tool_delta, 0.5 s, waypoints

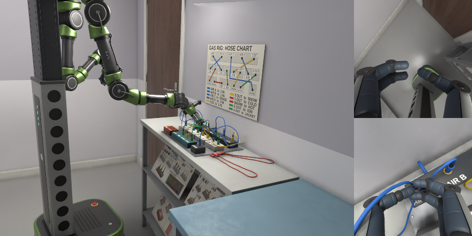R 167 427 1637, 67 72 17, 5 19 -98, 0, tips 0 -5 127, 12 8 132, -12 -2 127. L -503 277 2017, -11 94 33, 89 24 -38, 16, tips 0 17 130, 12 -16 131, -12 -16 130. Base. Camera 1334, 1 24 97, 100 -3 0

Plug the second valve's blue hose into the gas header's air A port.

R495503505499499500500t500515489i500481487m500492494 L500500500499500500501t500500500i500501500m500501500 B500500500
